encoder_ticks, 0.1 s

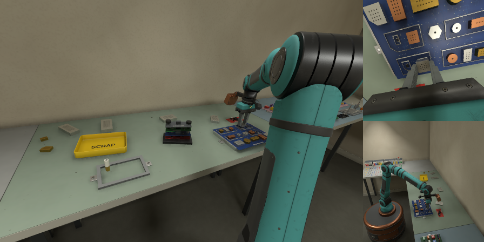R joints 54 13 97 0 71 -42, 476 -574 48, 0 0 -100, 21 98 0, 30. Base. Camera 80 245 436, 67 -60 -44, -64 -77 8
2664,2191,3146,2048,2856,1572,30,0,0,2048

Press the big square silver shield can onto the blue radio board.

2664,2193,3155,2048,2844,1572,0,0,0,2048
